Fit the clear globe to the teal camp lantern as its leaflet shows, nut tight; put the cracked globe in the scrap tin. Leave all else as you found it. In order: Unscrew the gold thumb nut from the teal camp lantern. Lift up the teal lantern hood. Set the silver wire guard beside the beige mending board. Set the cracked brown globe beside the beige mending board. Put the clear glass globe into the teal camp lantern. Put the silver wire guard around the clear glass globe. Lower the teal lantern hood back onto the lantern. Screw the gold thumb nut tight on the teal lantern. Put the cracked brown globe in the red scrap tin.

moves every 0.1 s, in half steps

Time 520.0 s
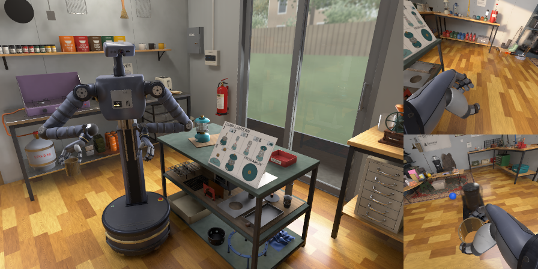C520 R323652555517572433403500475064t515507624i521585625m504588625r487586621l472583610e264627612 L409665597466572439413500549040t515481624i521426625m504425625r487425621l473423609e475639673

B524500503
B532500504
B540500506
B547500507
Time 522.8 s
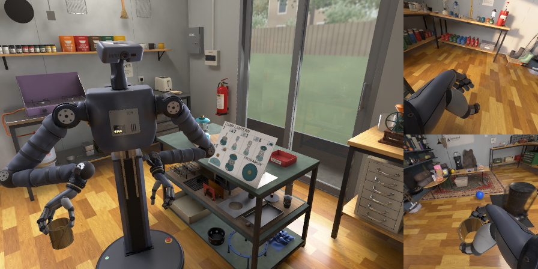C520 R375652426527572436408500461064t515507624i521585625m504588625r487586621l472583610e307627475 L454666479475572436407500536040t515481624i521426625m504425625r487425621l473423609e509639564

B527501519
B531501522
R502500498 B535501524
B540501526
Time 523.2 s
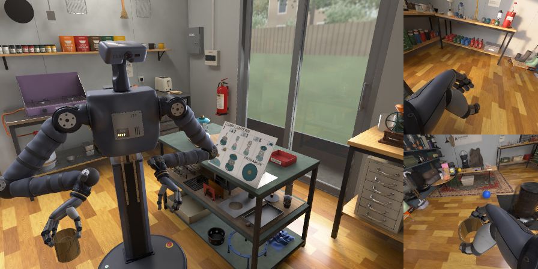C520 R389652411531572438411500455064t515507624i521585625m504588625r487586621l472583610e317627457 L464666470480572434404500529040t515481624i521426625m504425625r487425621l473423609e512639558

B544501531
B547502533
L502500500 B551502536
B554502537
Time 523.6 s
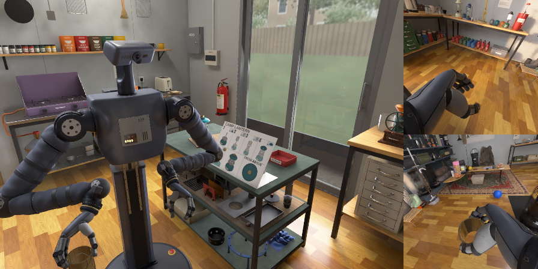C520 R411652390538572442416500446064t515507624i521585625m504588625r487586621l472583610e334627429 L480666457487572432402500519040t515481624i521426625m504425625r487425621l473423609e518639550

R502500500 B557502540
B560503543
B563503544
B566503545
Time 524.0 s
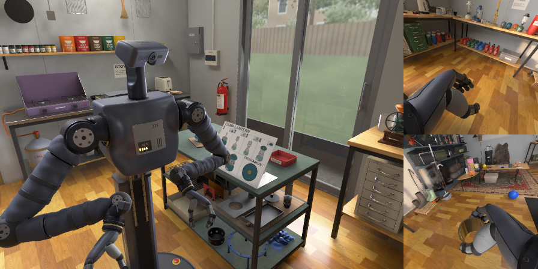C520 R443652368545572447424500435064t515507624i521585625m504588625r487586621l472583610e361627396 L502666443496572431400500506040t515481624i521426625m504425625r487425621l473423609e527639541

B568503546
B569503548
B570503549
B572504551
